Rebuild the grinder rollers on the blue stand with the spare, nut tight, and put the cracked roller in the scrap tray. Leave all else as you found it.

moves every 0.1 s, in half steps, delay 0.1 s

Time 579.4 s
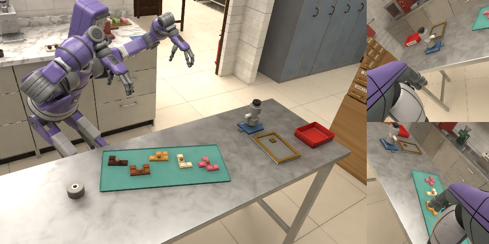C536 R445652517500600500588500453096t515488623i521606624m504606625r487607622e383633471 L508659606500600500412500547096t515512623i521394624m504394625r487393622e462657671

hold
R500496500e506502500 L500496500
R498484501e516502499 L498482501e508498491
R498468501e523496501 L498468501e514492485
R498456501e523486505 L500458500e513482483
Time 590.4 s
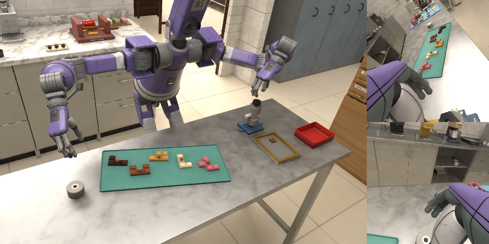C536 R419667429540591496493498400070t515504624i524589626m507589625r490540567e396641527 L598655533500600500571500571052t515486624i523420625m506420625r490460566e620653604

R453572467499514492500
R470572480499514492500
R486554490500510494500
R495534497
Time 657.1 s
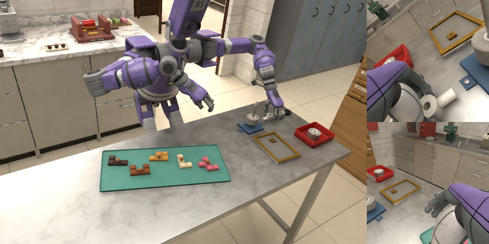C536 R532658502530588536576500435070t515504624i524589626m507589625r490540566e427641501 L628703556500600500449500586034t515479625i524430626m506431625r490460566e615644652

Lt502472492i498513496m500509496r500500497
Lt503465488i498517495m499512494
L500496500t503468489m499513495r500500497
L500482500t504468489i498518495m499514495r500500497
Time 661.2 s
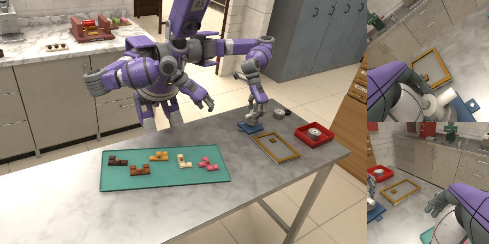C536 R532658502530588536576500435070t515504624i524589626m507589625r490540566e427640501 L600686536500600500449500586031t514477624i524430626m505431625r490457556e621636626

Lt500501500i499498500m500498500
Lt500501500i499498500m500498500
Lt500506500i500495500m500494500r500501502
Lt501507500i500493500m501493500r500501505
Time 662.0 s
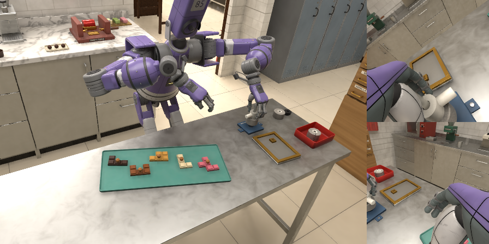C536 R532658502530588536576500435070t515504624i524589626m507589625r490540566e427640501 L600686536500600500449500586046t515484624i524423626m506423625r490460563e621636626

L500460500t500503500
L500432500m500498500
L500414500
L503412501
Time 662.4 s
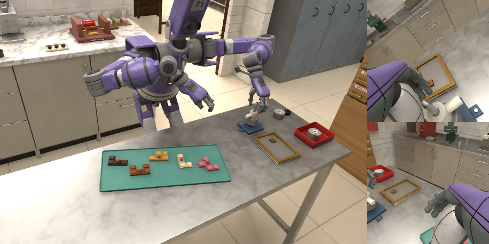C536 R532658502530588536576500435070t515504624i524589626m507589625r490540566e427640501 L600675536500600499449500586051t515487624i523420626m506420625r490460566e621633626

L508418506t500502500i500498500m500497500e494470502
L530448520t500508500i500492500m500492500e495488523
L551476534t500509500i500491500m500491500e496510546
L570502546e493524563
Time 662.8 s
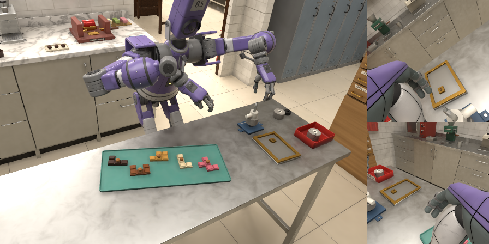C536 R532658502530588536576500435070t515504624i524589626m507589625r490540566e427640501 L606661540500600500449500586064t515493624i523413626m506413625r490460566e620630631

L583522555
L583542555
L581558553
L576564551
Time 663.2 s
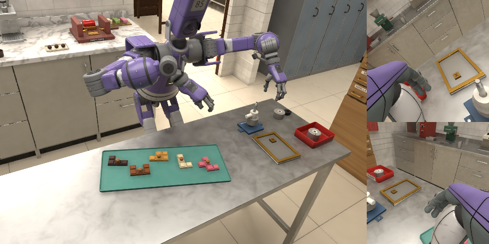C536 R532658503530588536576500435070t515504624i524589626m507589625r490540566e427640501 L624669552500600500449500586070t515496624i523411626m506411625r490460566e617638646

L573566548
L567562545
L562556541
L546542531
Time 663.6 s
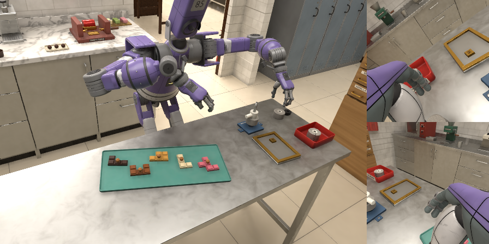C536 R532658502530588536576500435070t515504624i524589626m507589625r490540566e427640501 L639682561500600500450500586070t515496624i523411626m506411625r490460566e613643656

L527526518
L513512508
hold
hold
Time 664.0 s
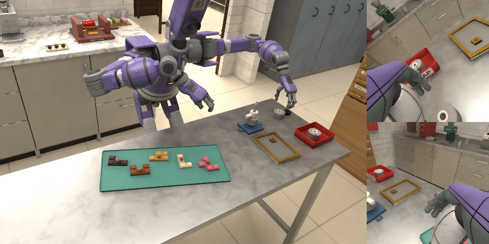C536 R532658502530588536576500435070t515504624i524589626m507589625r490540566e427640501 L643686564500600500449500586070t515496624i523411626m506411625r490460566e612644658

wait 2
L499512498
L499526498
L500542500500502500500
L500550500t500497500i500501500m500503500
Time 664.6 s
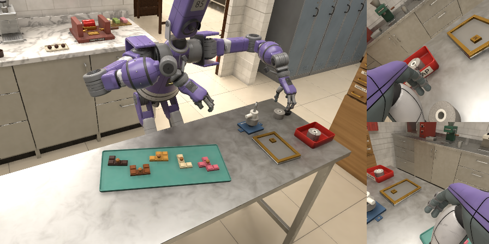C536 R532658502530588536576500435070t515504624i524589626m507589625r490540566e427640501 L642690564500600500450500586070t515496624i523411626m506411625r490460566e612644658

L500548500t500495500i500503500m500505500
L500540500t500495500m500505500
L498530501t500495500i500503500m500505500
L500520500t500495500i500503500m500505500
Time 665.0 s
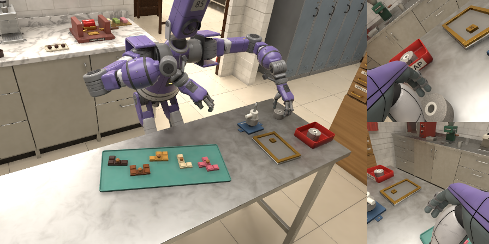C536 R532658502530588536576500435070t515504624i524589626m507589625r490540566e427640501 L642700564500600500450500587062t515491624i523413626m506415625r490460566e612645658

L500512500i500504500m500505500
Lt500496500m500505500
Lt500501500i500504500m500500501
Li500504500m500499500
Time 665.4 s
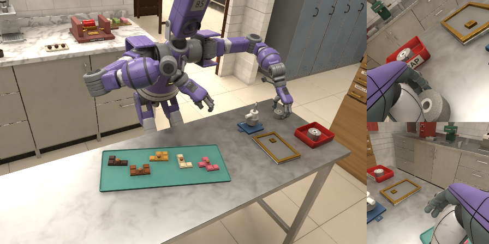C536 R532658502530588536576500435070t515504624i524589626m507589625r490540566e427640501 L642702564500600500450500587055t515489624i523418626m506419626r490460566e612645657

Li500504500
Lt500499500i500500499m500502499
Lt501482498i500508499m500510498r500500499
Lt503465492i499516497m500518495r500500497
Lt504455485i498523495m499522493
Lt504456486i498522496r500500497
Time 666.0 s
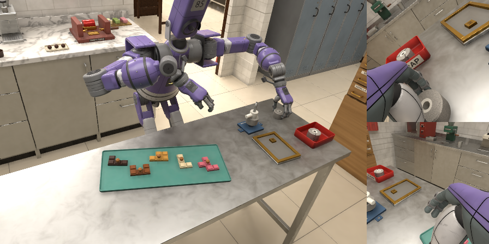C536 R532658502530588536576500435070t515504624i524589626m507589625r490540566e427640501 L642702564500600500450500587050t515486624i524421625m506421625r490460564e612645657

Lt504455485i498524495m499524493r500500497
Li498525495
Lr500500497
hold
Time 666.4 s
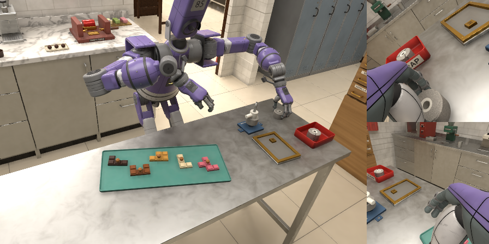C536 R532658502530588536576500435070t515504624i524589626m507589625r490540566e427640501 L642702564500600500450500587049t515485624i524421625m506421625r490460561e612645657

Lr500499497
L500496500
L500482500
L499462498r500499498
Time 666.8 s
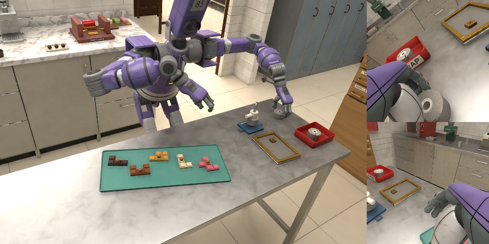C536 R532658502530588536576500435070t515504624i524589626m507589625r490540566e427640501 L642700564500600500450500587049t515486624i524421625m506422625r490459558e612645657

L494440496
L487422492
L465420478
L446422465
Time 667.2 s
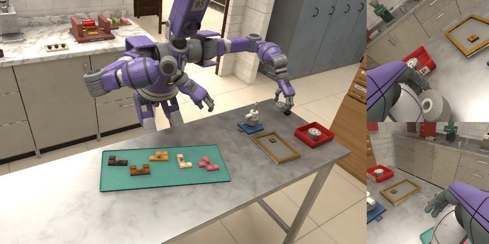C536 R532658502530588536576500435070t515504624i524589626m507589625r490540566e427640501 L640688562500600500450500587049t515486624i524421625m506422625r490458556e612644657

L438424457502500499500
L435424456
Re499500498 L435426456e519468448
L433432455e517462444
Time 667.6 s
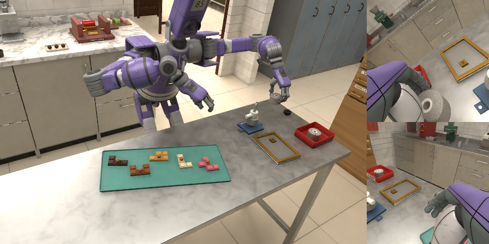C536 R532658502530588536576500435070t515504624i524589626m507589625r490540566e427640501 L627671553500600500450500587049t515486624i524421625m506422625r490458556e616641649

L424444449e515456438
L419464447
L422482448
L429498452
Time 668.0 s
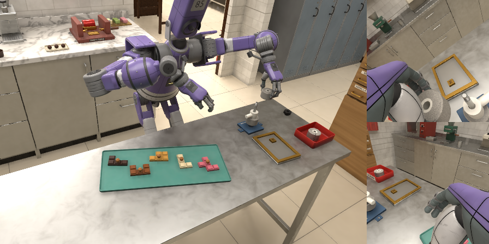C536 R532658502530588536576500435070t515504624i524589626m507589625r490540566e427641501 L608661541500600500450500587049t515486624i524421625m506422625r490458556e620630632

L446504465
L465502478
L486500490
hold
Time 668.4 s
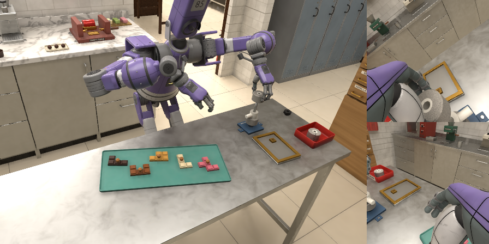C536 R532658502530588536576500435070t515504624i524589626m507589625r490540566e427641501 L600662536500600500450500587049t515486625i524421625m506422625r490458556e620628625

hold
hold
L500508500
L498518501
L500524500
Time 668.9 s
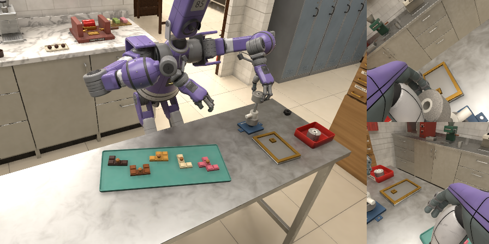C536 R532658502530588536576500435070t515504624i524589626m507589625r490540566e427641501 L600663536500600500450500587049t515486625i524421625m506422625r490458556e620628624

L500526500
L500530500
L500532500
L500538500
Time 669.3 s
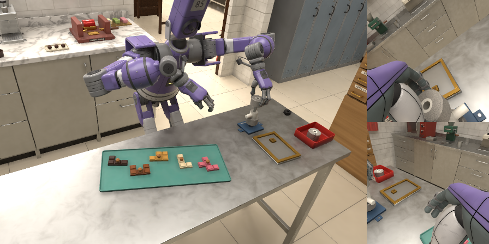C536 R532658502530588536576500435070t515504624i524589626m507589625r490540566e427641501 L600669535500600500450500587049t515486624i524421625m506422625r490458556e621630625

L500540500
L500530500498500501500e499504504
L500518500
L498506501
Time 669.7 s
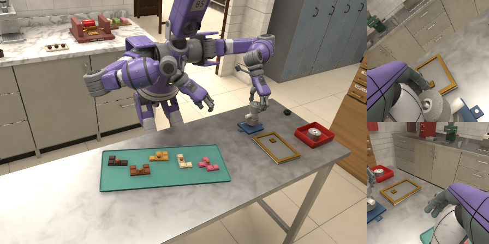C536 R532658502530588536576500435070t515504624i524589626m507589625r490540566e427641501 L600677536500600500450500587049t515486625i524421625m506422625r490458556e621633625

hold
hold
hold
L500500500t502464491i498518497m500517495r500499500
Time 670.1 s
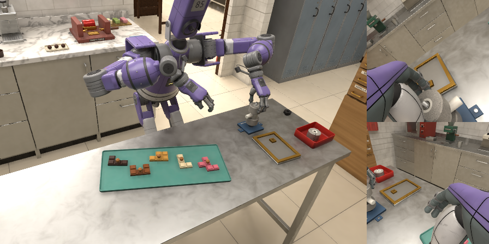C536 R532658502530588536576500435070t515504624i524589626m507589625r490540566e427641501 L600678536500600500450500587049t515486624i524421625m506422625r490458556e621633626

Lt500487499i499506500m500506499
L500502500t500501500i500499500m500499500r500501500
Lt500501500i500499500m500499500r500501500
Lt500501500i500498500m500498500
Lt500501500i500498500m500498500
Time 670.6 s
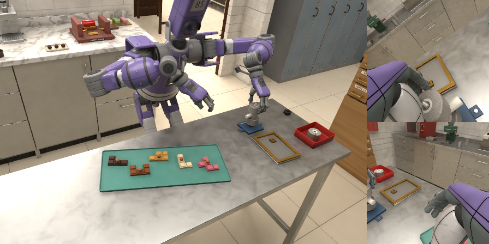C536 R532658502530588536576500435070t515504624i524589626m507589625r490540566e427641501 L600678535500600500450500587054t514489625i524420626m506420625r490458556e621633626

Lt501505499i500495500m500495500r500500502
Lt501507499i500493500m500493500r500501505
Lt501504500i500495500m500495500r500501507
Lt500500501i500499500m500499500r500502506
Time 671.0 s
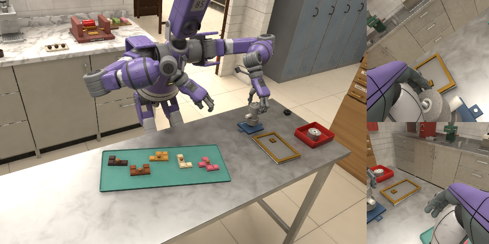C536 R532658502530588536576500435070t515504624i524589626m507589625r490540566e427641501 L600678536500600500450500587065t515494624i524414626m506414625r490459559e621633626

L500496500t500501501i500498500m500497500r500501505
L500482500t500502500
L500464500
L500442500r500500501
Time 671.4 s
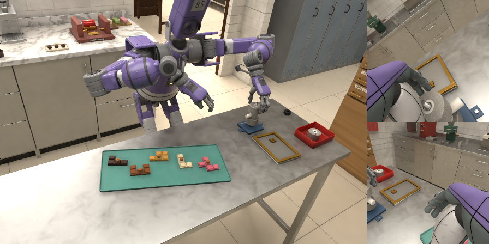C536 R532658502530588536576500435070t515504624i524589626m507589625r490540566e427641501 L600674536500600500450500587070t515496625i524411626m506411625r490460565e621632626

L503428501t500498500i500502500m500503500
L514440510502496499500t500495500i500507500m500505500
L532456521500492500500i500504500
L556480534500488500500t500495500i500504500m501505500
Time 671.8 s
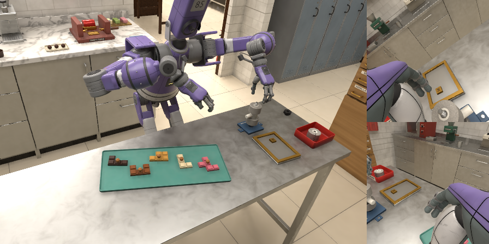C536 R532658502530588536576500435070t515504624i524589626m507589625r490540566e427641501 L603661538500600500447500585062t515492624i524416626m506415625r490460566e620629627

L573500548500486500500t500496500i500504500m501505500
L581522553500484500500t500496500
L581534553500484500500t500495500i500502500
L583546553502482499500t501482498i499508499m499508498r500499498
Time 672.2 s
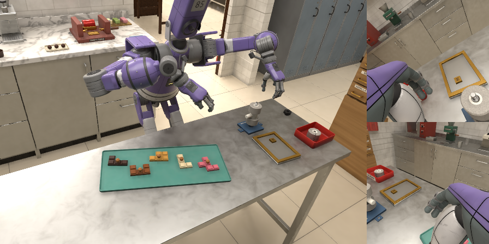C536 R532658502530588536576500435070t515504624i524589626m507589625r490540566e427641501 L618664547500600499439500579054t515488624i524419626m507419625r490460566e619633637

L578550550502482499500t500497500i500502500m500502500r500499500
L578554550500482500500t500503500i500499500m500499500r500500501
L578554550500482500500
L578554550499482498500
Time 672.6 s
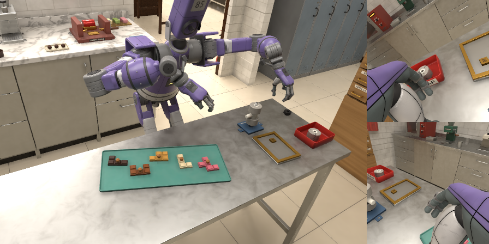C536 R532658502530588536576500435070t515504624i524589626m507589625r490540566e427641501 L637676560499600500428499569049t515485624i524421626m507421625r490460566e615642651

L575552549499484498500
L570550546500484500500
L562544541500486500500
L543530528499490498500
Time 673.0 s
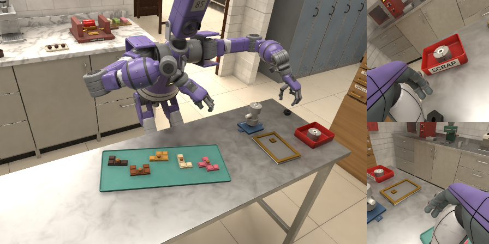C536 R532658503530588536576500435070t515504624i524589626m507589625r490540566e427641501 L652687570499600500420499561051t515486624i524420626m507420625r490460566e612644657

L529520518499492498500
L514508510
L503502503
hold
